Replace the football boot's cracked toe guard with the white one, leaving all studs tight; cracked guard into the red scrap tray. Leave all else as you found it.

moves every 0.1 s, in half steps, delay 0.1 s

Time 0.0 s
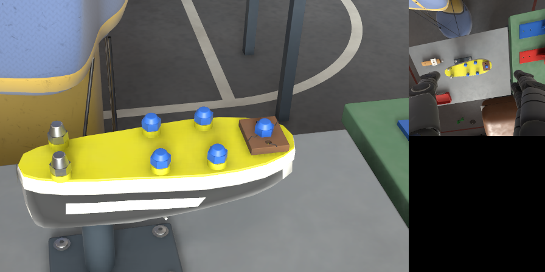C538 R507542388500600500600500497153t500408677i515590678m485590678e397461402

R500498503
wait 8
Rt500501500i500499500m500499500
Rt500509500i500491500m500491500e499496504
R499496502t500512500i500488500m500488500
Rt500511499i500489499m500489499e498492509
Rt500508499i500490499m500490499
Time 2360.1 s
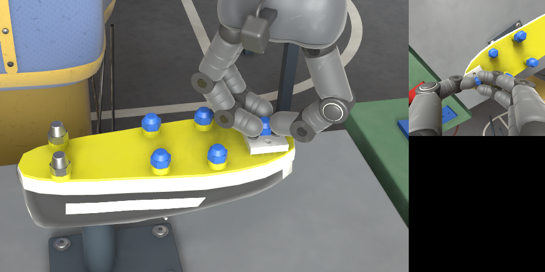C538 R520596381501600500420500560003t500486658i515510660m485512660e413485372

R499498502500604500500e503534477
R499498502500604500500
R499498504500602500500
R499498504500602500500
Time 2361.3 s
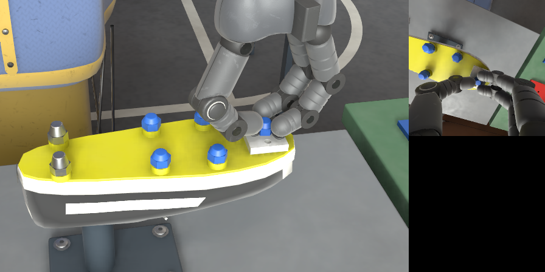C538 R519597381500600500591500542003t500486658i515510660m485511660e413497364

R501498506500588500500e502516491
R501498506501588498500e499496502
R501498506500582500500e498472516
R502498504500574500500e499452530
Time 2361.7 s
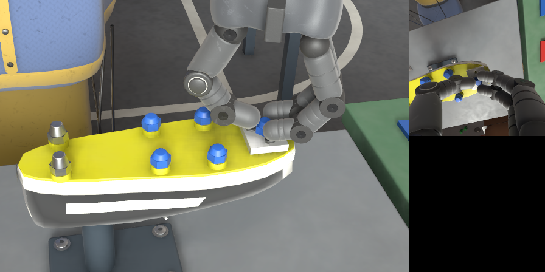C538 R519597381500600500596500472003t500486658i515510660m485512660e413494366

R500498503500554500500t500502500i500498499m500497499e498452532
R500498503500530500500t500499500i500499500m500499500e498468522
R500498503500512500500t500498500i500502500m500501500
Rt500497500i500503500m500503500
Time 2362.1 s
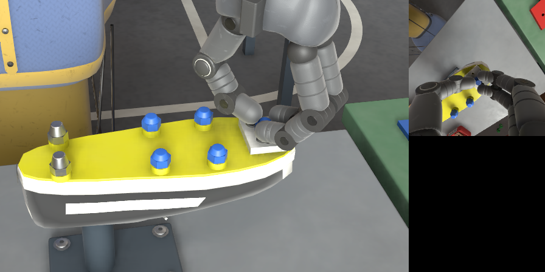C538 R519596381500600500581500441003t500486658i515510660m485512661e413487371

Rt500496500i500505500m500505500
Rt500493500i500509500m500508500
Rt500495500i500508500
hold
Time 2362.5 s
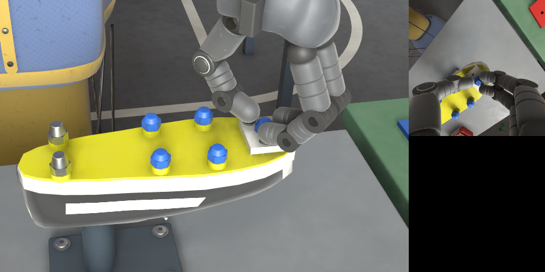C538 R519597382500600500581500441012t500481658i515515660m485516660e412487371

hold
hold
hold
R499498502500472500500e498488509
R500498500500440500500
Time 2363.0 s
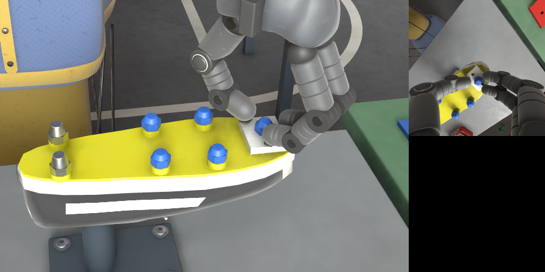C538 R519597382500600500581500441020t500478658i515520660m485520660e412487371

R500498500500416500500e500472523
R500500500500404500500
R502498501500398500500e502466530
R502498501500398500500
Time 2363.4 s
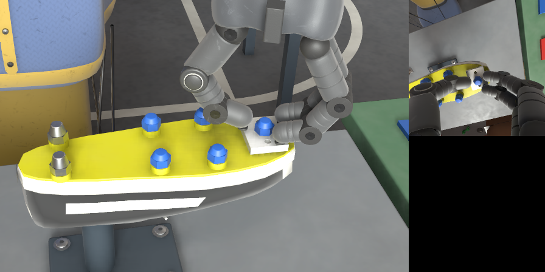C538 R519597381500600500600500503020t500478658i515520660m485520660e413479378

R500498500500398500500e504466534
R500498500500394500500
R500496503500392500500e504464539
R500498503500394500500
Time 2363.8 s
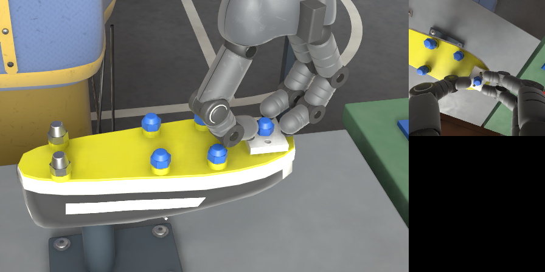C538 R520597381500600500576500565020t500478658i515521660m485520660e413473384

R500498500500392500500e508466542
R502498501500394500500
R500498503500392500500e511468544
R500498503500400500500
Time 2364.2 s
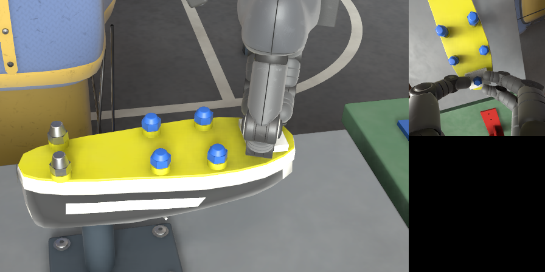C538 R520597381500600500498500600020t500478658i515521660m485520660e416464396

R500496503501410498500e503492512
R502498501501416498500e497508490
R500498500500416500500e499506492
R499498502500416500500e501504496
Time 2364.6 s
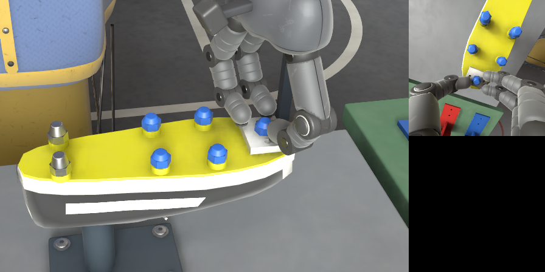C538 R520597381500600500436500577020t500478658i515521660m485520660e416463397

R499498504500416500500e503500500
R500498503500416500500e501502498
R500496503498416499500e501502498
R500498503500416500500e499508489
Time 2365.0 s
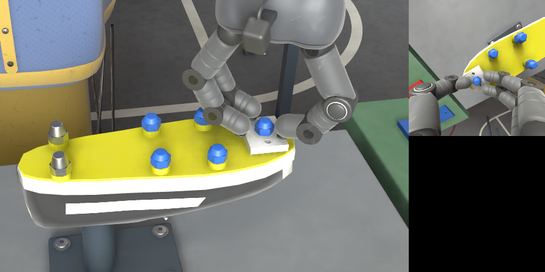C538 R520597381500600500406500533020t500478658i515521660m485520660e416462398

R500498503500414500500e501502498
R500498503500416500500e501504496
R499498504500416500500e503500502
R499498504500416500500e501504496
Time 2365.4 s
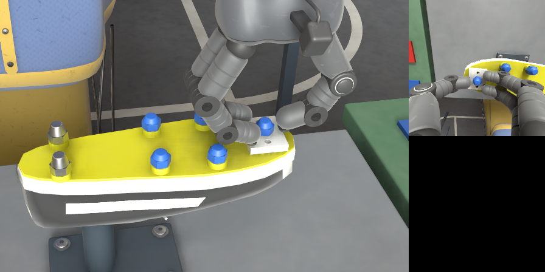C538 R520597381500600500404500472020t500478658i515521660m485520660e416463397

R500498503500416500500e503500502
R500498503500416500500e501504496
R500496503500416500500e501502496
R499498504500416500500e500500500
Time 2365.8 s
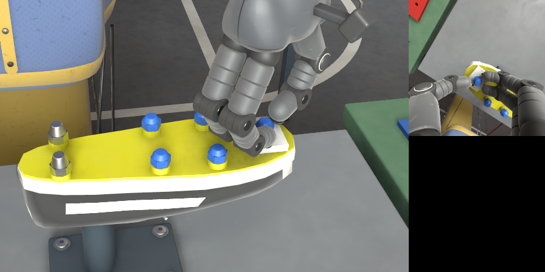C538 R520597381500600500438500421020t500478658i515521660m485520660e417462398

R498498503500422500500e500500500
R499498504500434500500t500505501i500496500m500495500e498510486
R500498503500458500500i500495500
R499498502500480500500t500505500i500495500m500495500
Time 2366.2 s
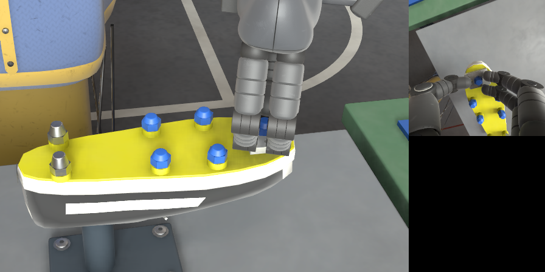C538 R520597382500600500490500401019t500479658i515520660m485520660e416463397

Rt500504500i500495500m500494500
Rt500503500i500495500m500495500
Rt500503500i500495500m500494500
Rt500504500i500495500m500494500
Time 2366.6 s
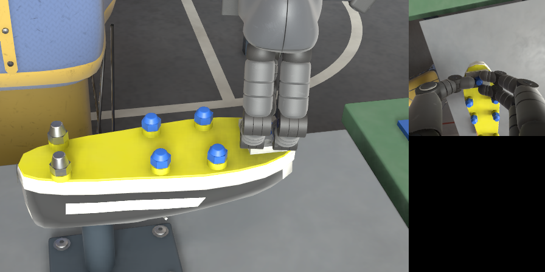C538 R520597382500600500499500400006t500485659i515514660m485513661e416462397

R500500503500506500500t500500499i500495499m500495499
R500500503500530500500t500501498i500499499m500498498
R502500504500558500500t500503497i500498498m500497497
R502500504500582500500t500505497i500497498m500496497
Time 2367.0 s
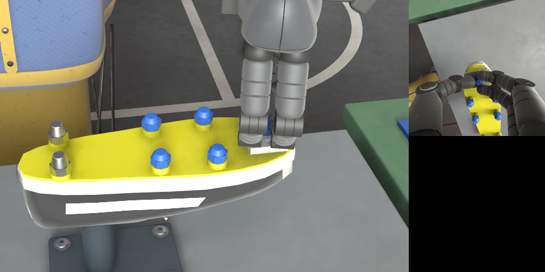C538 R520596382500600500490500401003t500485659i515511661m485511661e416463396

R503498502500600500500m500495497
R502498501500608500500i500496498
R502498501500608500500m500494497
R502498501499606502500
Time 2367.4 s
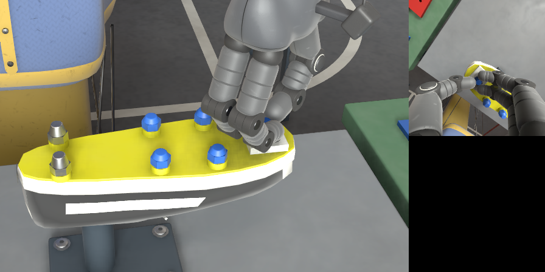C538 R520597382500600500429500429003t500486658i515511660m485511661e414470387

R502498501499608502500
R502498501500608500500
R500498500498604499500
R499500502500602500500
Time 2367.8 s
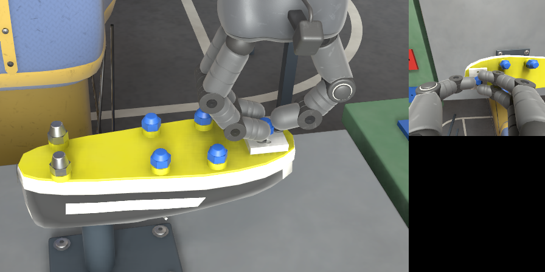C538 R521597381500600500401500510002t500486658i515511661m485511661e413481376

R499498502500604500500e500536472
R499498502500604500500
R499498502500602500500
R499498502500602500500
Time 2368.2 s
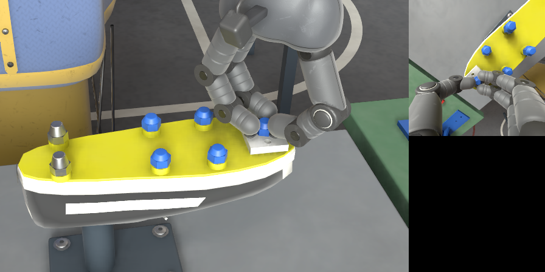C538 R520597381500600500428501569002t500486658i515510660m485510661e413486372

R499500502500602500500
R499498502500600500500e503532480
R498498503500598500500
R498498503500594500500
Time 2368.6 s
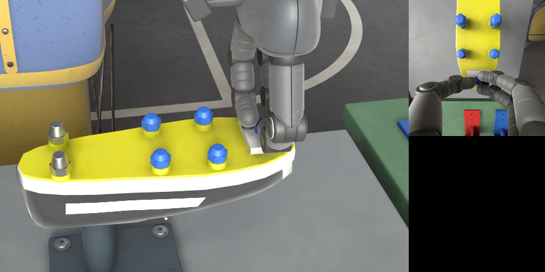C538 R520597380500600500494500600002t500486658i515511660m485511661e413494366

R498498503500590500500e502516491
R498498503500590500500e499492504
R499498504500594500500
R499498504500596500500e501512493
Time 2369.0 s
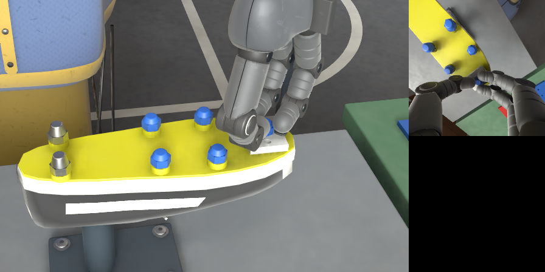C538 R519597380500600499558500581002t500486658i515511660m485510661e413496365

R499500504500594500500e498494503
R499500504500590500500e498494503
R499498504500588500500
R499500504501586498500t500504499i500496497m500494496e498504496
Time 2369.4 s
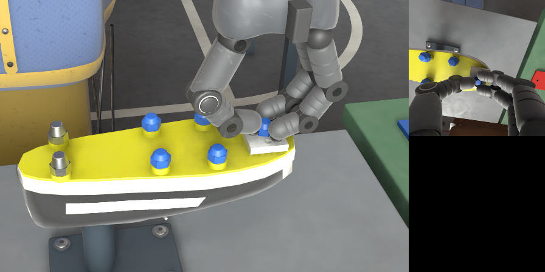C538 R519597381500600499597500525002t500486658i515510660m485510661e413496365

R499500504500588500500e498494503
R499498504500582500500e498482512
R501500506500572500500m500494496e497464523
R499500504500552500500t500502500i500498499m500497499e499456527
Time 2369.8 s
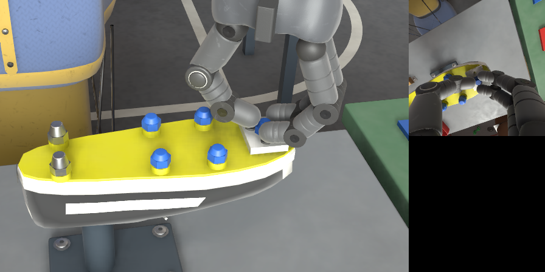C538 R519597381500600500593500464002t500486658i515511660m485511661e413495366

R500500503500528500500t500499500i500500501m500500501e499470520
R500500503500512500500t500498500i500501500m500501500
R500500503t500496500i500503500m500503500
Rt500495500i500505500m500504500
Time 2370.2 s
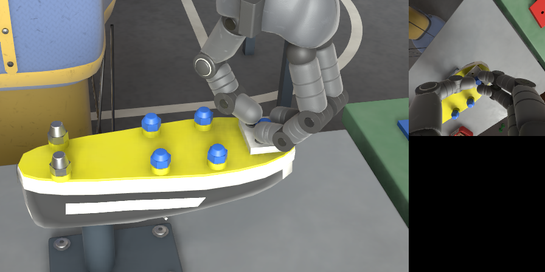C538 R519597381500600500581500441003t500485658i515511660m485511661e412488370

Rt500493500i500510500m500510499
Rt500496500i500507500m500508499
hold
hold
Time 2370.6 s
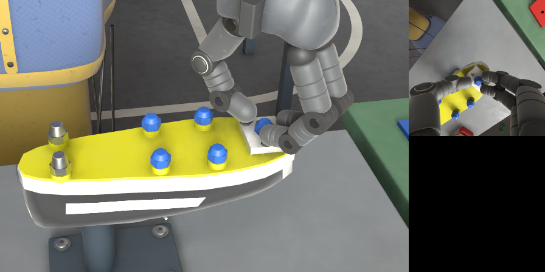C538 R519597381500600500581500441018t500479658i515519660m485519660e413488370

hold
R499498502500494500500
R499498502500470500500e497488508
R500498500500444500500
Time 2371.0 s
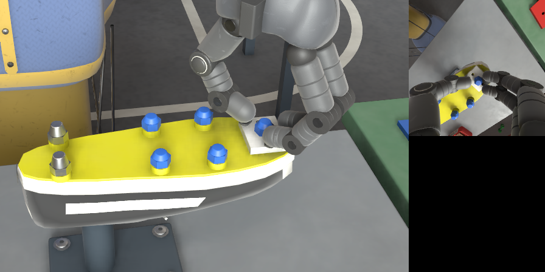C538 R519597381500600500583500445020t500478658i515520660m485521660e412488370

R502496501500420500500
R502498501500404500500m500499500e500468526
R502498501500400500500
R500498500500398500500e502466530
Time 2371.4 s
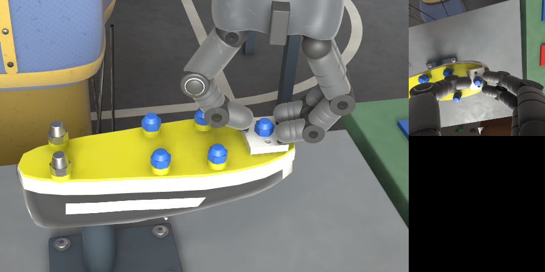C538 R519597381500600500600500502020t500478658i515520660m485521660e413482375

R502498501500396500500
R500498500500396500500e503464535
R500498503500394500500
R502496501500394500500e504464539
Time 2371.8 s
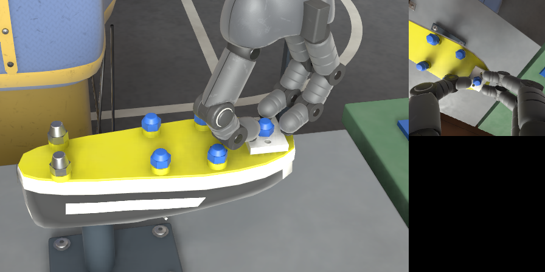C538 R520597381500600500563501578019t500479658i515520660m485520660e414472385

R502498501500394500500
R500498500501394498500e506468541
R500498503501392498500
R500498503500400500500
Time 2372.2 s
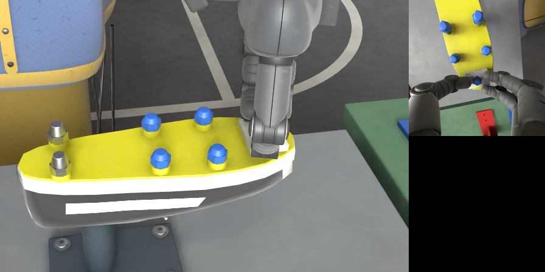C538 R520597381500600500490500599019t500479658i515520660m485520660e415465394

R500498503500410500500
R500498503500416500500e504494508
R499498502498416499500e497506488
R500498500500418500500
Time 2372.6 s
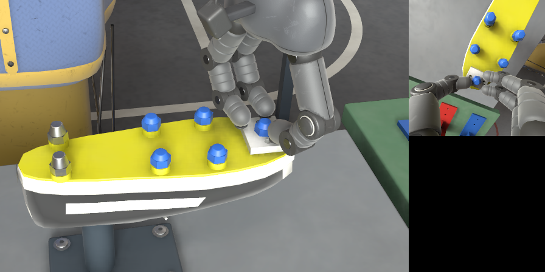C538 R520597381500600500438500578019t500479658i515520660m485520660e417462398

R499498502500416500500e499504494
R501496506500416500500
R502498504500418500500e501506493
R500496503500418500500e499506492
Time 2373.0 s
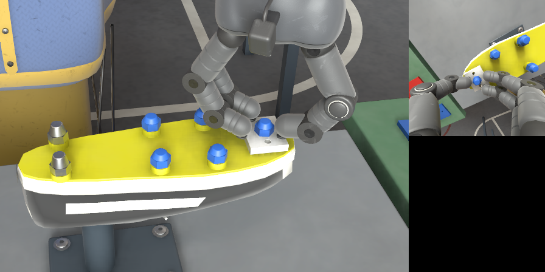C538 R520597381500600500402500520019t500479658i515520660m485520660e417462398

R500500503500416500500e497510488
R499498502500416500500e501502498
R500498503500416500500e501504496
R499496504500418500500e502500501
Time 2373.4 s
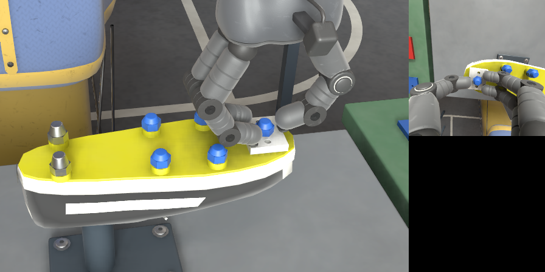C538 R520597381500600500406500467019t500479658i515520660m485520660e416463397

R499498504500416500500e500504497
R499498504500416500500e502500501
R500498503500416500500e501502496
R500498503500418500500e503498502
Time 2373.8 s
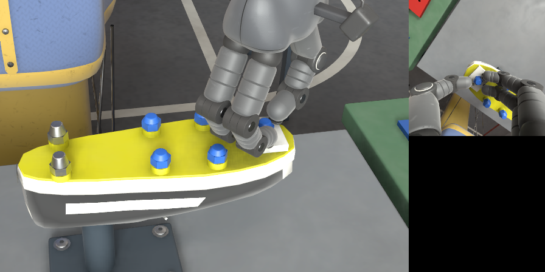C538 R520597382500600500442500418019t500479658i515520660m485520660e416463398

R499498504500424500500e499504494
R499498504500434500500t500504501i500495500m500496500
R499498502500458500500m500495500
R499498502500480500500t500504500i500495500m500495500
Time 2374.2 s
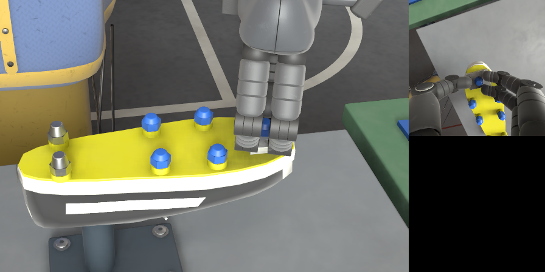C538 R520597382500600500493500400014t500481659i515517660m485517660e417462399

Rt500504500i500495500m500495500
Rt500504500i500495500m500495500
Ri500495500m500495500
Rt500501500i500494500m500495500
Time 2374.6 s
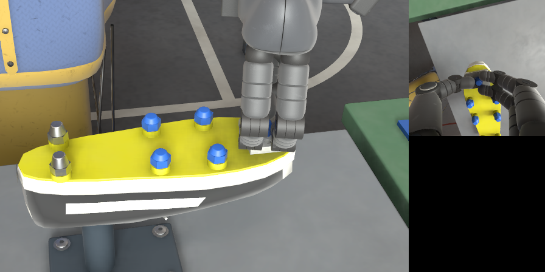C538 R520597382500600500496500400005t500485659i515512661m485513660e417461399

R500498503500506500500t500499500m500495500
R500498503500528500500t500501499i500499499m500499499
R502498504500556500500t500504497i500498497m500498497
R502500504500584500500t500506497i500497497m500496497
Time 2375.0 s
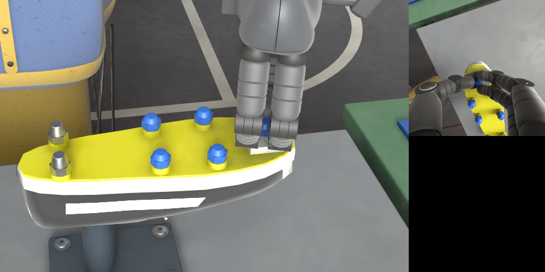C538 R520597382500600500482500402004t500485659i515510661m485511661e416462398

R503498502500602500500
R502498501500610500500i500496498m500494497
R502498501499612502500
R502498501499608502500
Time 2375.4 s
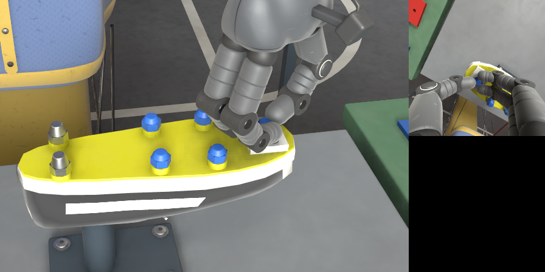C538 R521597381500600500421500439003t500486658i515510660m485512661e414469388

R500498503500608500500
R499498502500606500500
R499498502500606500500
R499498502500606500500e501538467
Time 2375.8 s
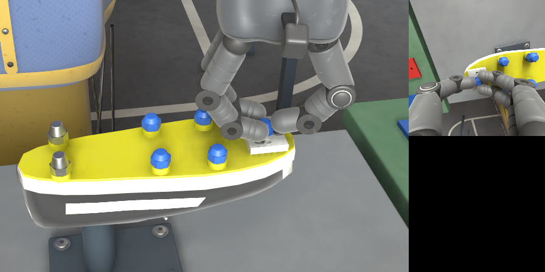C538 R521597381500600500401500513002t500486658i515510660m485512661e413478379

R499498502500606500500
R498498503499604502500
R498498503500602500500
R498498503500600500500
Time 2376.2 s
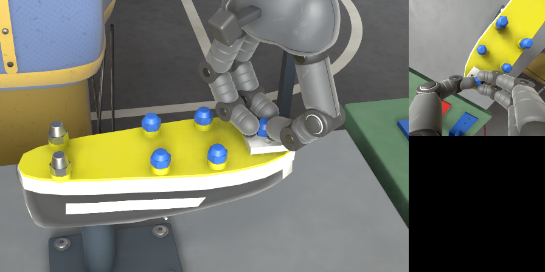C538 R520597380500600500446500584003t500486659i515510660m485511661e413488371

R498498503500600500500e503534477
R498498503500602500500
R498498503500600500500
R498498503500600500500
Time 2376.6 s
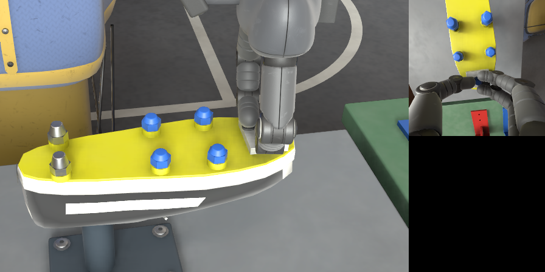C538 R520597380500600500508500600002t500486659i515510660m485511661e413493367

R499498504500598500500e502528484
R499498504500594500500e500500500
R499498504500588500500e501492506
R499498504500586500500
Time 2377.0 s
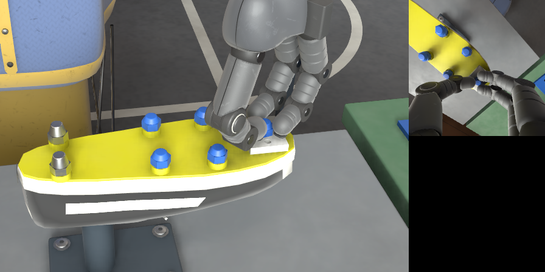C538 R519597381500600500570500571003t500486659i515510660m485511661e413497364

R499498504500586500500e501514493
R499498504500584500500e499488507
R499498504500576500500e499460524
R499498504500568500500t500504499e497448533
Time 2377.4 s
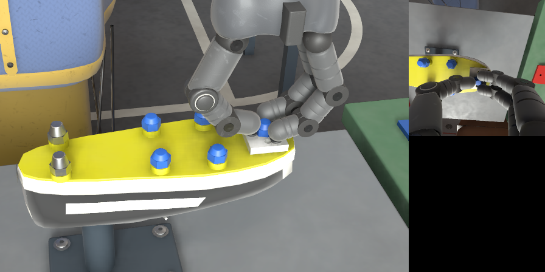C538 R519597381500600500599500511003t500486659i515510660m485512661e412493367

R499498504500544500500t500501500i500499500m500498499e498458529
R500500503500522500500t500499500i500501500m500500499e499476517
R500500503t500498499i500503500m500501499
Rt500496500i500505501m500503500
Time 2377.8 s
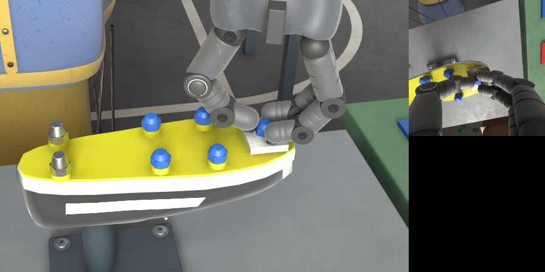C538 R519597381500600500599500489004t500485658i515509659m485513661e412487371

Rt500495500i500506501m500504500
Rt500493501i500511501m500508500
Rt500496500m500506499
Ri500505500
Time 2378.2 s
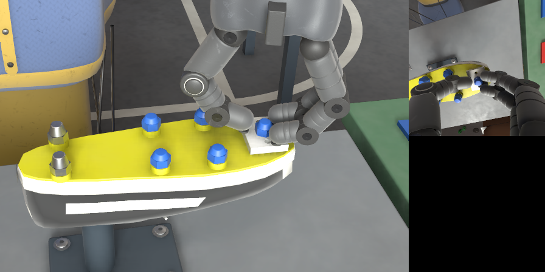C538 R519597381500600500599500489017t500479659i515518660m485519661e412487371

Rm500501500
hold
R500498503500496500500
R500498500500466500500
R501496498500430500500e501474518
